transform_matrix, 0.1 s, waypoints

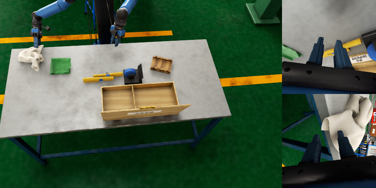R 264 -541 853, 86 -12 -50, 50 -7 86, 39. L 421 22 997, 26 -28 -93, 74 67 0, 26. Base. Camera 1534 -88 2312, -46 15 -88, 18 98 8
right matrix: 0.138 0.498 0.856 0.264 0.990 -0.069 -0.119 -0.541 0.000 0.864 -0.503 0.853; gripper: 0.039
left matrix: -0.622 0.739 0.259 0.421 0.684 0.674 -0.278 0.022 -0.380 0.004 -0.925 0.997; gripper: 0.026
base: 0.000 0.000 0.000

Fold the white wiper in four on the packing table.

right matrix: 0.138 0.500 0.855 0.265 0.990 -0.065 -0.122 -0.541 -0.005 0.864 -0.504 0.861; gripper: 0.027
base: 0.000 -0.001 -0.001
